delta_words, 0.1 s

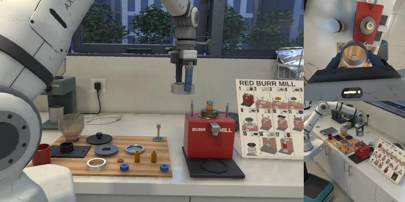R 111 107 766, 0 100 1, 21 1 -98, 83. Base. Camera 1158, 0 21 98, 100 -2 0

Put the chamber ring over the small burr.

R right 50 near 23 ccw 7 close 9 B500500500
